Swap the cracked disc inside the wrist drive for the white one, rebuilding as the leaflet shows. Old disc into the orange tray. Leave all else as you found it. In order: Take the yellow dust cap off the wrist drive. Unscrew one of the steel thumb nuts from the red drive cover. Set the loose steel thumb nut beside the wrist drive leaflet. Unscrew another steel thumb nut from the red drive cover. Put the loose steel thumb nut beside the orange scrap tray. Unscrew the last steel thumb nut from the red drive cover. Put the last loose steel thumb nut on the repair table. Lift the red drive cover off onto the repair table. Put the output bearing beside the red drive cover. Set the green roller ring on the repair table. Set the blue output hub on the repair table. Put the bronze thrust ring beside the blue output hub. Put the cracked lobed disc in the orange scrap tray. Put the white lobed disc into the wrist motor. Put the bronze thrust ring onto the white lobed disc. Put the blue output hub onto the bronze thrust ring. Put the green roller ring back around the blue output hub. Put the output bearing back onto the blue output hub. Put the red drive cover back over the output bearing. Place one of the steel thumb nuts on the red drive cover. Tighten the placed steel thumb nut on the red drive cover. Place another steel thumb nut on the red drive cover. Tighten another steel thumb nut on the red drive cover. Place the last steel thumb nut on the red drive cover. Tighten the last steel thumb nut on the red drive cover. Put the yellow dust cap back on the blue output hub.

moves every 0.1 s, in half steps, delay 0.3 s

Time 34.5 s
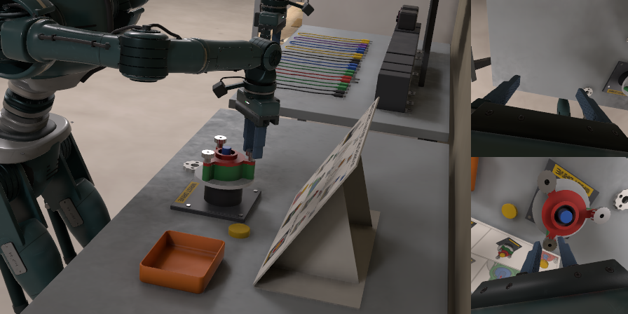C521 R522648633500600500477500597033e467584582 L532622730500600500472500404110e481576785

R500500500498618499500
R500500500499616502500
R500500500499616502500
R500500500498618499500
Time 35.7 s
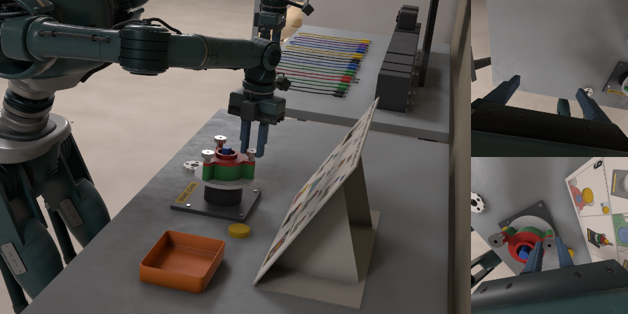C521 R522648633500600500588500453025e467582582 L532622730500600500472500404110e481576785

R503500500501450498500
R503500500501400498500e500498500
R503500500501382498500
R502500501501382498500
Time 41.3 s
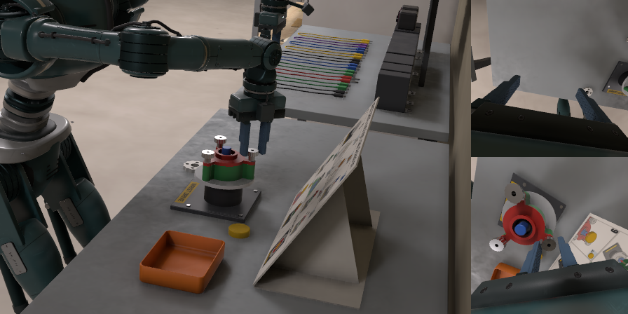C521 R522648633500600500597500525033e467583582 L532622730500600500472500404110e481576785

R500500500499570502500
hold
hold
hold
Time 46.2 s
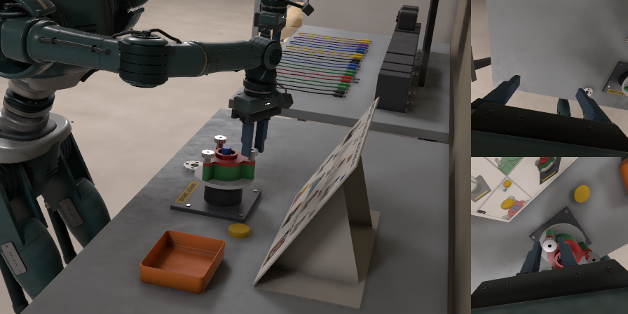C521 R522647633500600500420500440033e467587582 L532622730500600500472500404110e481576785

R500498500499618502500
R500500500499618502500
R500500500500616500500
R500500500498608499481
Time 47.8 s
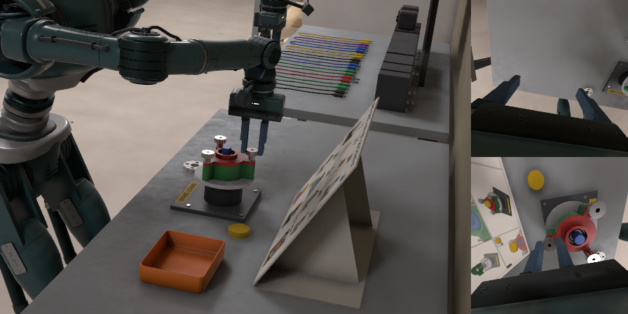C521 R522647633500600500401500486025e467586581 L532622730500600500472500404110e481576785

R501500498503382500500
R503500500501382498500
R503500500501384498500e500498500
R503500500501382498500
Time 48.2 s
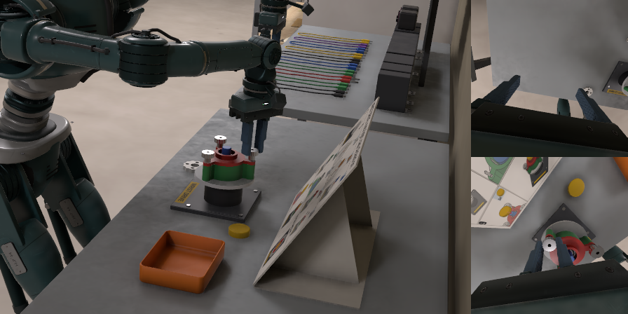C521 R522647633499600500440500420025e467587581 L532622730500600500472500404110e481576785

R501496498501382498500
R501494498501388498500
R502496501500432500500
R502498501500476500500
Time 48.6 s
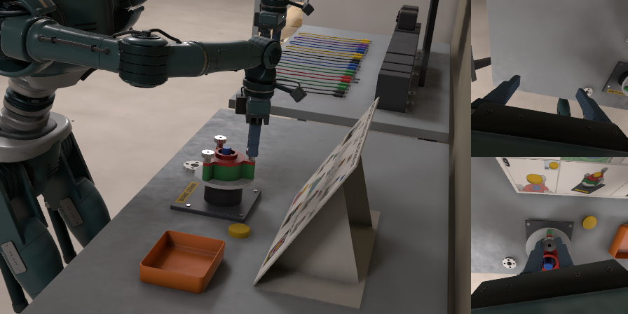C521 R522647633500600500524500403025e467587581 L532622730500600500472500404110e481575785

R500498500500496500500
hold
R500500500
R500504500
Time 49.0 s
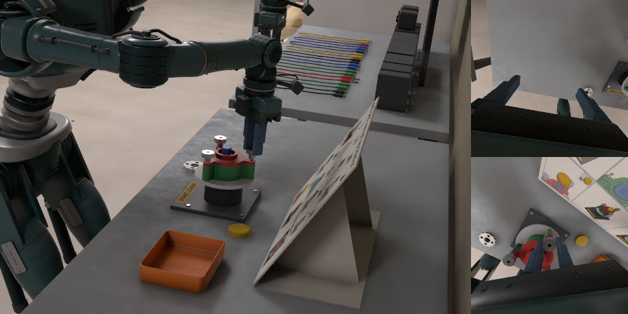C521 R522646633500600500552500415025e467587581 L532622730500600500472500404110e481575785

R500506500500500500514
R500504500500500500508
hold
R500502500
R500502500500508500500
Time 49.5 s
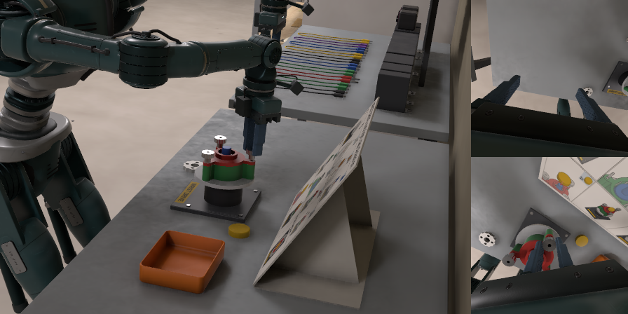C521 R522647633500600500552500415030e467587581 L532622730500600500472500404110e481575785

R500500500500548500500
R500500500498592499500
R500500500497610500500
R500500500499616502500
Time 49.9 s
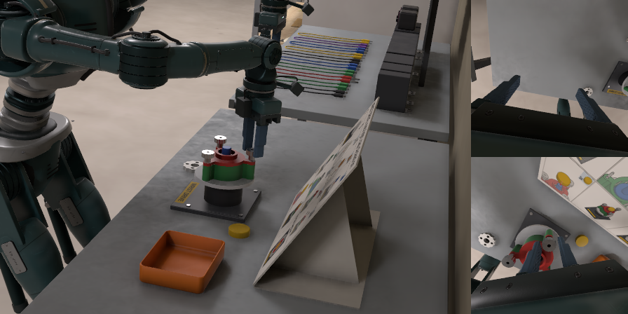C521 R522647633500600500546500411033e467587581 L532622730500600500472500404110e481575785

R500500500500616500500e500492500 Le498500499
R500500500500616500500
R500498500500616500500
R500498500500614500500
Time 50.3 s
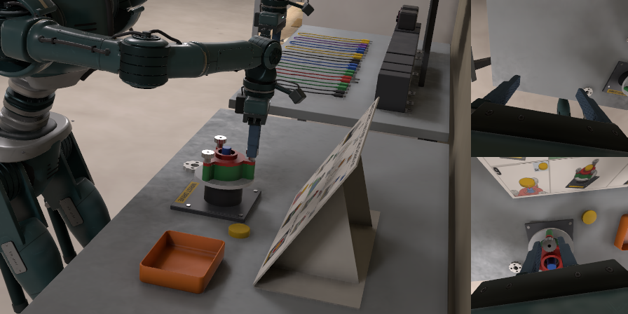C521 R522647633500600500466500406033e467587582 L532622730500600500472500404110e481575785

R500500500497616500500
R500500500497616500500
R500500500500616500500
R500500500500606500481
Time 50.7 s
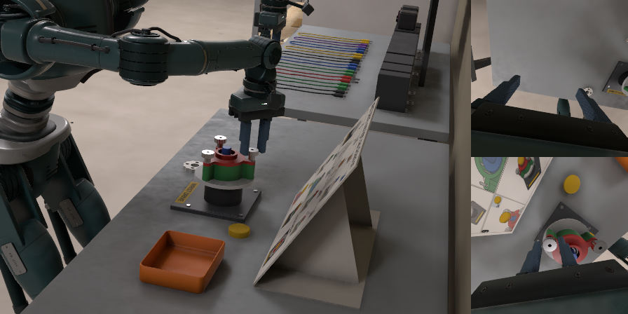C521 R522647633500600500406500466033e467586582 L532622730500600500472500404110e481575784

R500500500500566500500
hold
hold
R500500500500492500500
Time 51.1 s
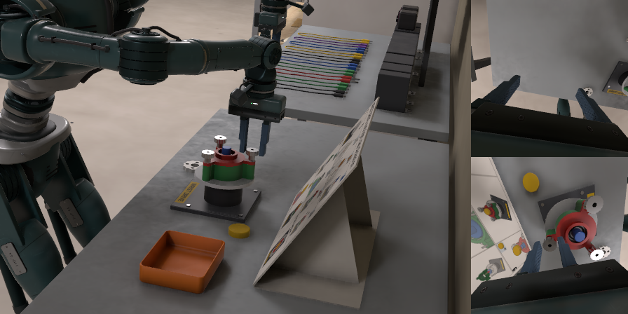C521 R522647633500600500410500544026e467586582 L532622730500600500472500404110e481575784

R500500500500452500500
R502500501500408500500
R502500501500390500500
R500500500501386498500
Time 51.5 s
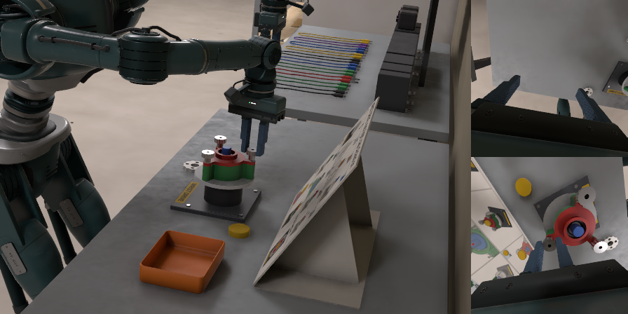C521 R522647633500600500409500541025e467586582 L532622730500600500472500404110e481575785

R500500500503386500500
R500500500502386501500e498496499
R500500500500386500500 Le502508501
R500500500500384500500
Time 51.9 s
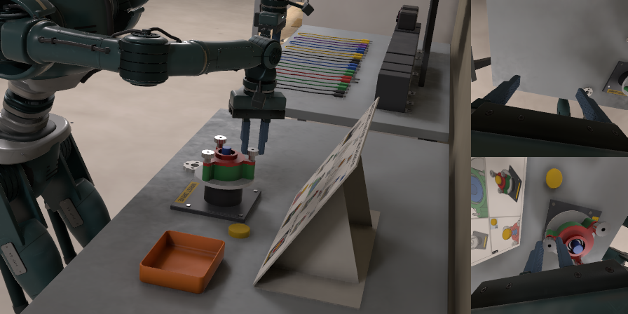C521 R522647633500600500408500461025e467587581 L532622730500600500472500404110e481575785

R500500500502386501500
R500498500502386501500
R500496500501384498500
R500494500501390498500
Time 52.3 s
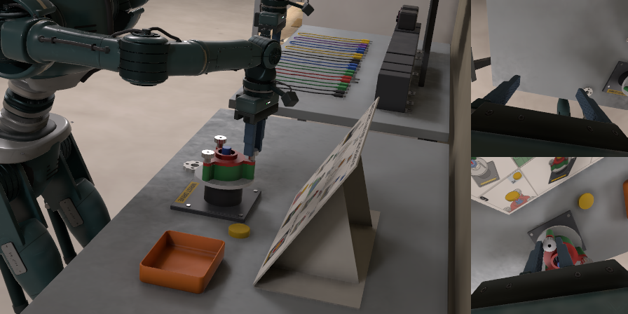C521 R522647633500600500470500404025e467587582 L532622730499600500472500404110e481576785

R500496500500432500500
R500498500500476500500
hold
hold
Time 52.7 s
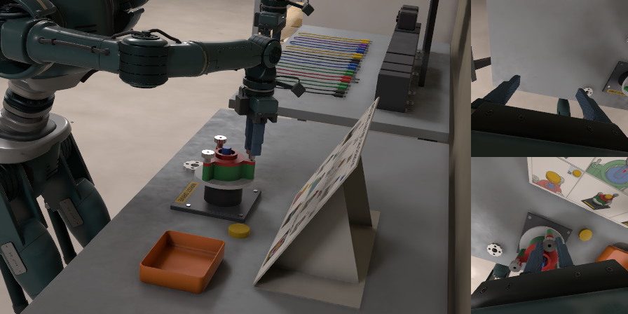C521 R522646633500600500548500413025e467587582 L532622730500600500472500404110e481576785

R501502498
R501506498500500500515
R500506500500500500508
hold
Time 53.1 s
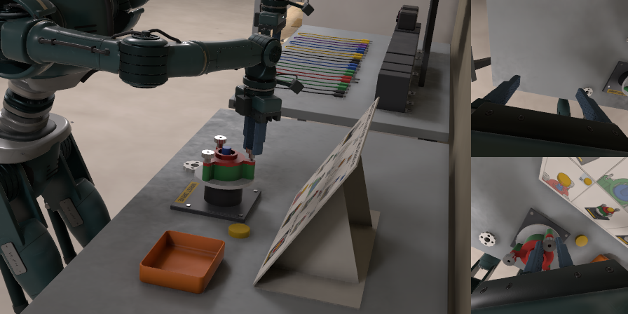C521 R522646633500600500553500415025e467587581 L532622730500600500472500404110e481576785

hold
R500500500500508500500
R500500500500548500500
R500500500500592500500
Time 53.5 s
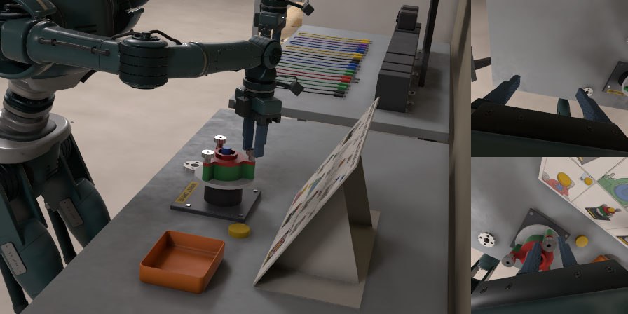C521 R522647633500600500553500415033e467587581 L532622730500600500472500404110e481576785

R500500500499612502500
R500500500499616502500
R500500500497616500500e502490504
R500500500498616499500
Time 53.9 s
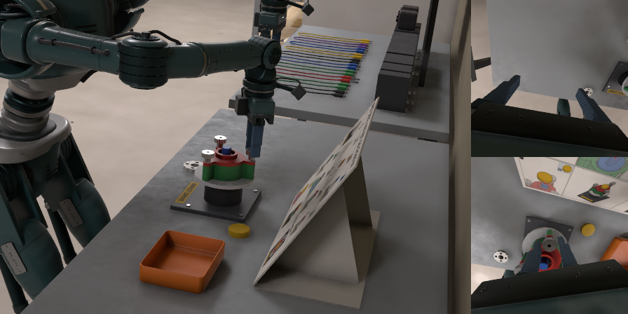C521 R522647633500600500498500400033e467587581 L532622730500600500472500404110e481576785

R500498500500614500500
R500500500500614500500
R500500500499614502500
R500500500499616502500
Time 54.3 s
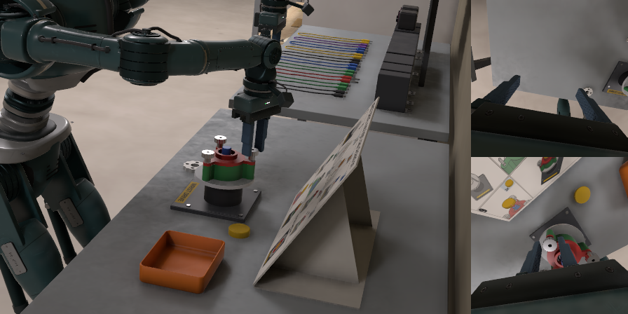C521 R522647633500600500422500438033e467586582 L532622730500600500472500404110e481576785

R500500500498614499500
R500500500498606499481
R500500500500568500500
R500500500500524500500
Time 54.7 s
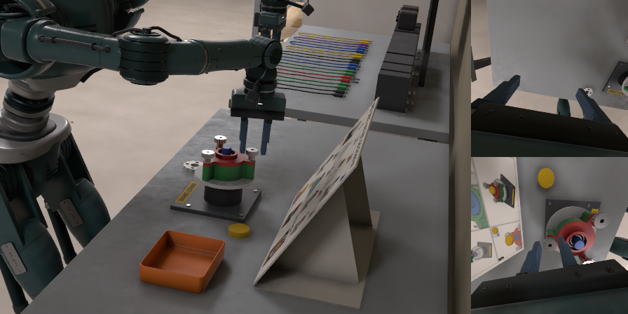C521 R522647633500600500402500519033e467586582 L532622730500600500472500404110e481576785

hold
R500500500500492500500
R500500500500452500500
R500500500500408500500
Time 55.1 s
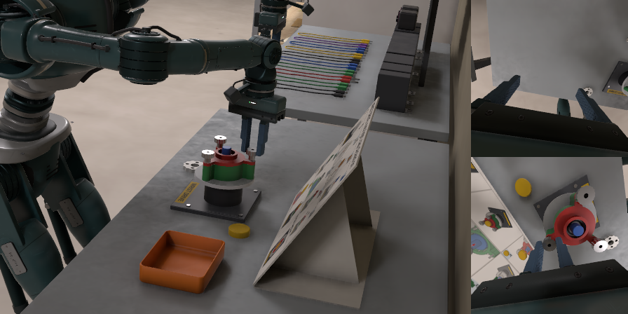C521 R522647633500600500412500548025e467585582 L532622730500600500472500404110e481576785

R500500500502388501500
R500500500502386501500
R500500500501386498500
R500500500501386498500e500494500
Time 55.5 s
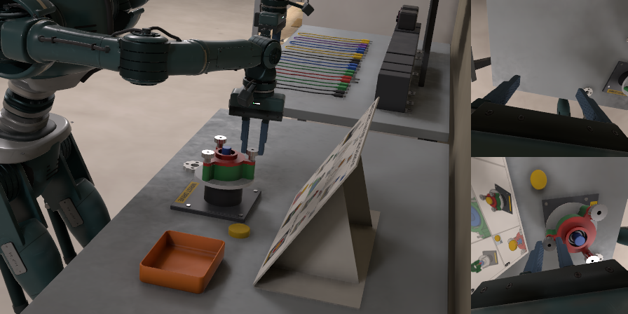C521 R522647633500600500400500492025e467586582 L532622730500600500472500404110e481576785

R501500498502386501500
R500500500502386501500
R500500500501386498500
R501498498501386498500
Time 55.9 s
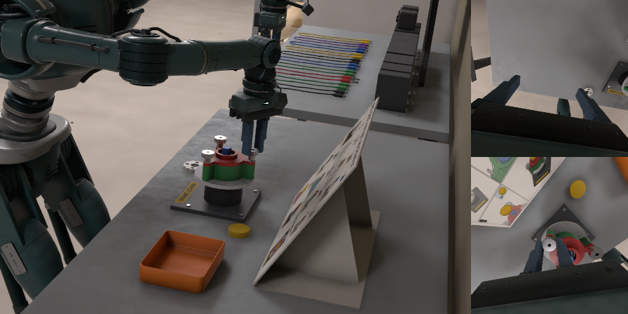C521 R522647633500600500441500419025e467586582 L532622730500600500472500404110e481576785

R501496498500384500500
R500494500500392500500
R500496500500430500500
R500498500
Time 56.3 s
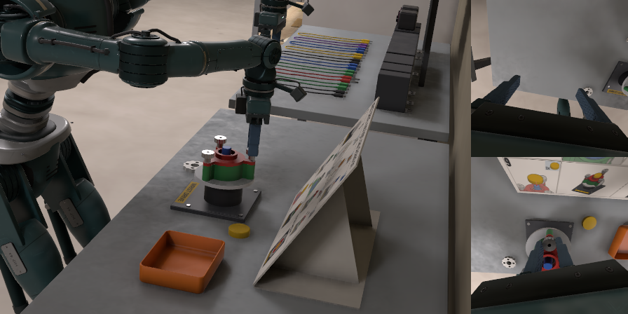C521 R522647633500600500524500403025e467587581 L532622730500600500472500404110e481576785

hold
hold
R500502500
R500506500500500500514
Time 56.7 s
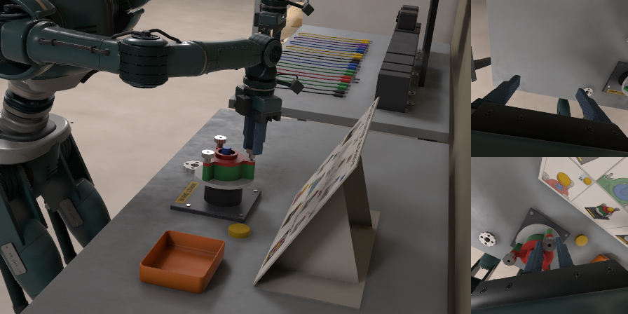C521 R522646633500600500552500415025e467587582 L532622730500600500472500404110e481576785

R500506500500500500508
hold
hold
R500500500500508500500
R500500500500548500500
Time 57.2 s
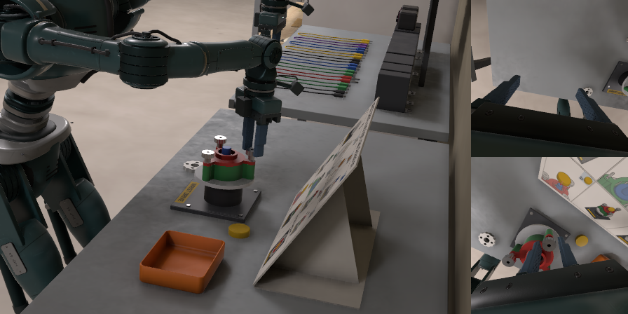C521 R522647633500600500552500415033e467587582 L532622730500600500472500404110e481576785

R500500500498590499500
R500500500498610499500
R500500500500614500500
R501500498500616500500e500490500
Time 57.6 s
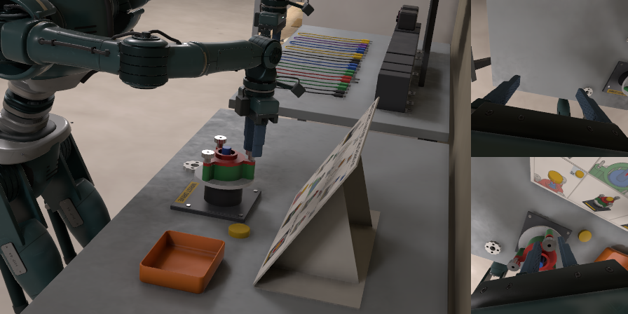C521 R522647633500600500519500402033e467587582 L532622730500600500472500404110e481576785

R501500498500616500500
R500498500499614502500
R499500502499616502500
R500500500498616499500
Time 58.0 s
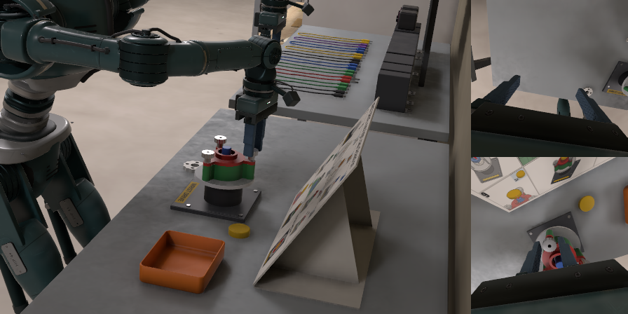C521 R522647633500600500437500422033e467586581 L532622730500600500472500404110e481576785

R500500500498616499500
R500500500500614500500
R502500501500606500481
R500500500500568500500
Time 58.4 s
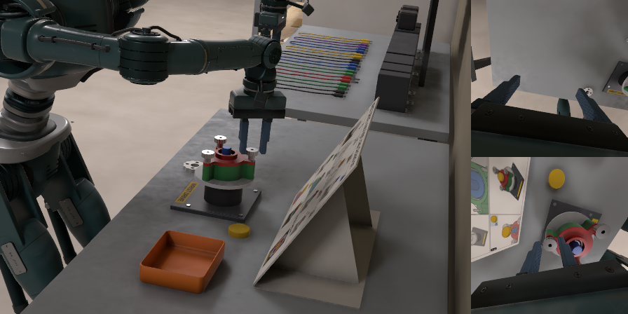C521 R522647633500600500400500498033e467585582 L532622730500600500472500404110e481576785

hold
hold
R500500500500492500500
R500500500500452500500
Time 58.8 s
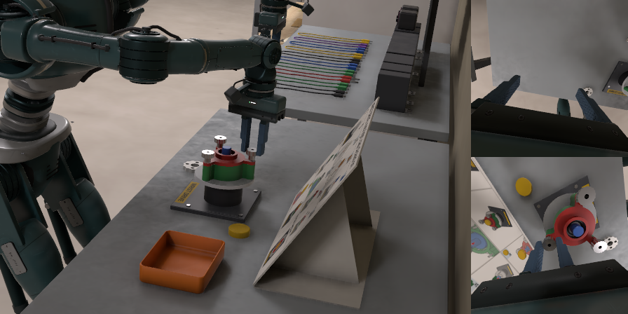C521 R522647633500600500412500548025e467585582 L532622730500600500472500404110e481576785

R500500500500408500500
R500500500500390500500
R500498500500386500500
R501498498502386501500
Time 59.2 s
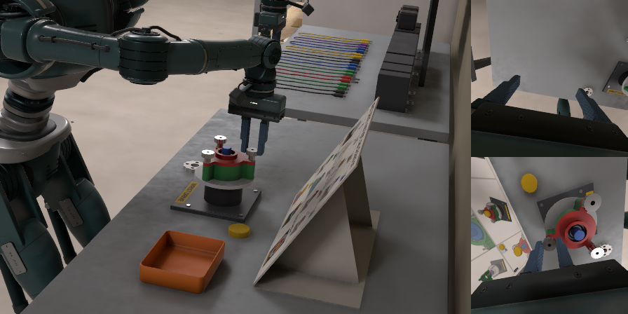C521 R522647633500600500401500514025e467586582 L532622730500600500472500404110e481576785

R501500498502386501500
R501500498501386498500
R500500500501386498500e500494500
R500500500500386500500
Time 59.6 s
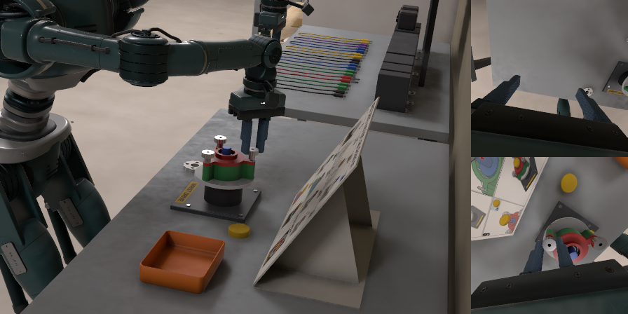C521 R522647633499600500425500434025e467587582 L532622730500600500472500404110e481576785

R502498501500386500500
R501496498503384500500
R501494498503390500500
R500496500500430500500
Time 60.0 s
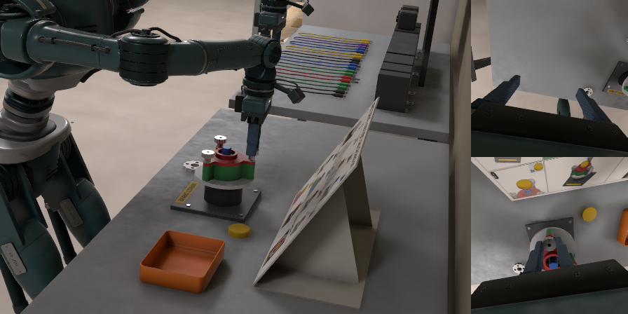C521 R522647633500600500502500400025e467586582 L532622730500600500472500404110e481576785

hold
hold
R500500500500500500500
hold
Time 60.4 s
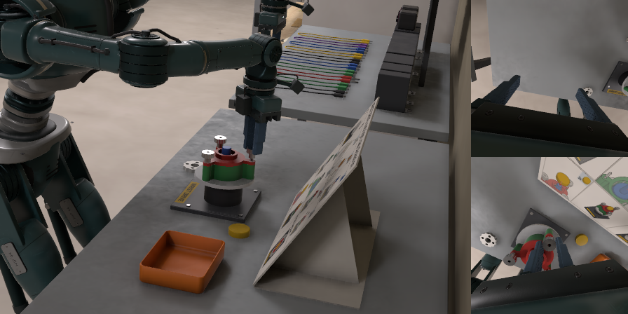C521 R522646633500600500552500415025e467587582 L532622730500600500472500404110e481576785

R500496500500502500500
R500482500500516500500
R502464501500532500500
R504454508500544500500
R509456521500552500500
R522472542500566500500
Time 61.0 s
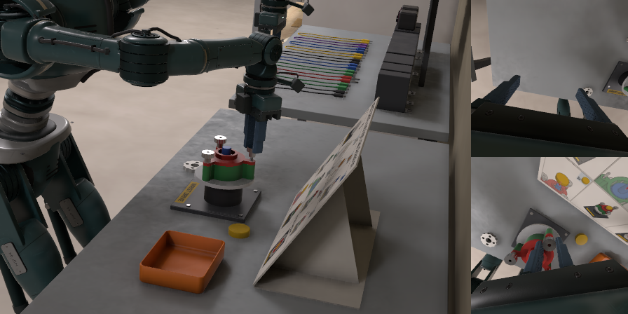C521 R522643633500600500545500411025e467585582 L532622730500600500472500404110e481576785

R534488563498578499500
R540502578497590500500
R543514585500596500500
R536536570500600500500
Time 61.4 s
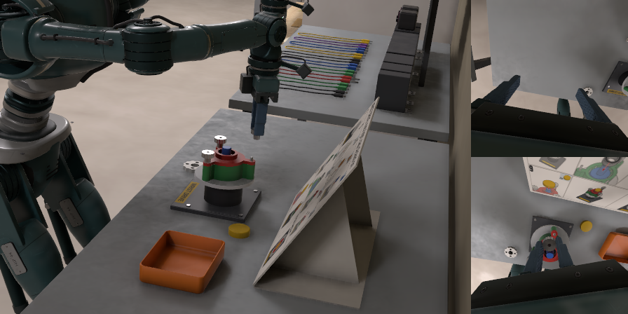C521 R526636640500600500501500400025e471581591 L532622730500600500472500404110e481576785

R526558550498602499500
R515580528498600499500
R507596510498598499500
R503604502498596499500
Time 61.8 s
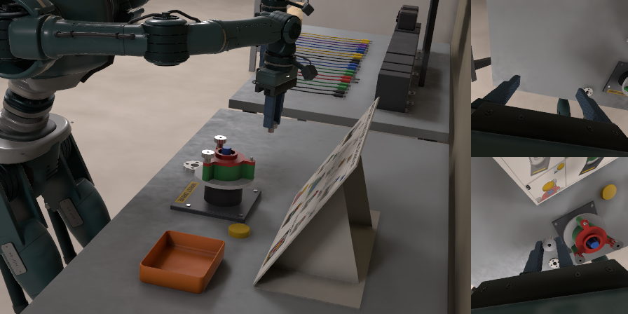C521 R534641656499600500434499425025e476585610 L532622730500600500472500404110e481576785

R502602501498592499500
R500586500501578498500
R500564500501558498500
R500542500500532500500
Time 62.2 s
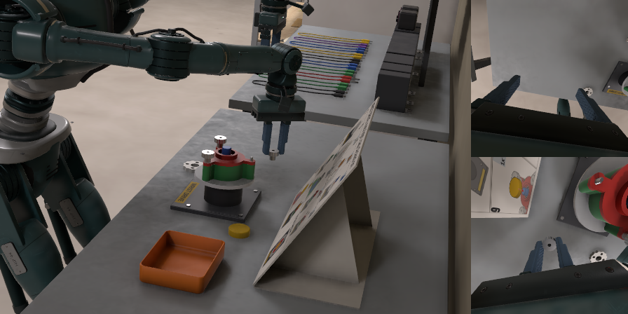C521 R535665659499600500400499498025e476597615 L532622730500600500472500404110e481576785

R500526500498512499500
hold
R498502499500500500515
R500500500500500500510
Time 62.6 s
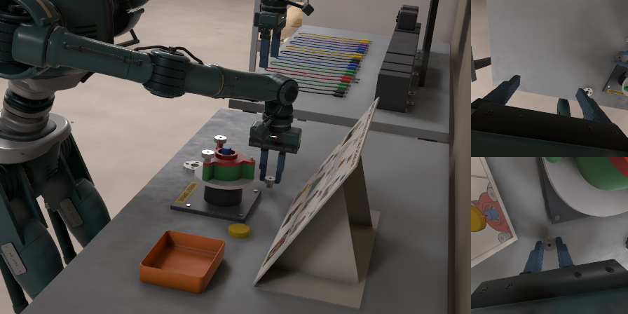C521 R535675659500600500403500525025e475603616 L532622730500600500472500404110e481576785

R500500500
hold
hold
hold
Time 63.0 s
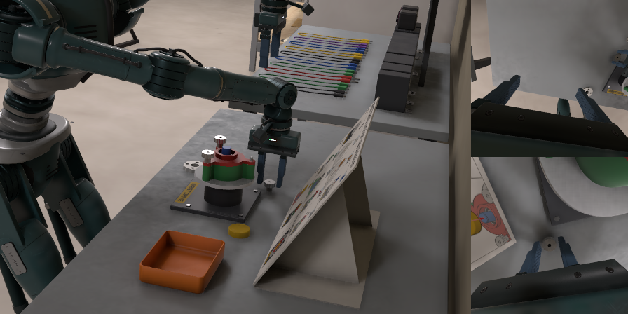C521 R535675659500600500403500526035e475603616 L532622730500600500472500404110e481576785

R500482500500520500500
R500462500500542500500
R500440500500566500500
R500426500499586502500
R500414500499600502500
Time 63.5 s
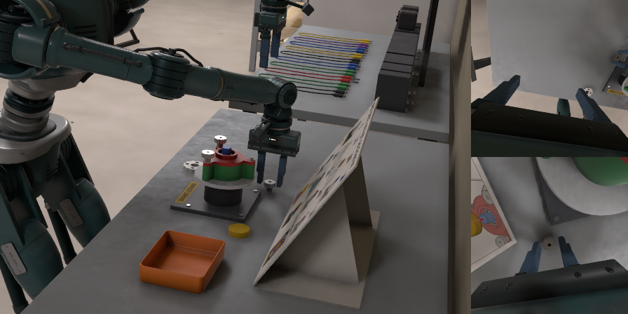C521 R535673658500600500407500536035e475600615 L532622730500600500472500404110e481576785

R497412500499604502500
R491420499500604500500
R482432494500604500500
R467450491499604502500e494458464
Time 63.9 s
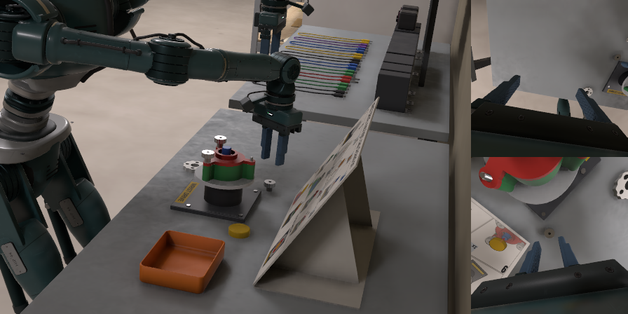C521 R535656658500600500449500586035e476590612 L532622730500600500472500404110e481576785

R453464486499604502500
R437482482499602502500
R425496478499604502500
R420504478499602502500
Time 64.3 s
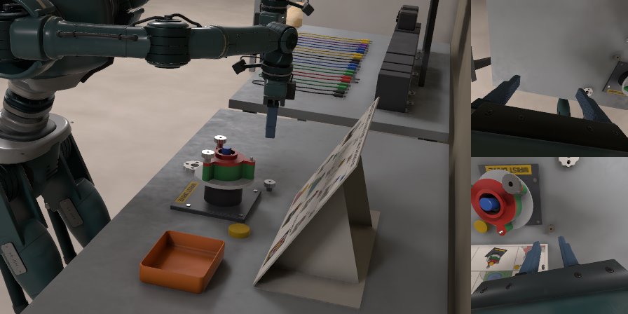C521 R530643657500600500524500597035e475581603 L532622730500600500472500404110e481576785

R421508480499596502500
R434508483499578502500
R453506486499554502500
R477504494499530502500
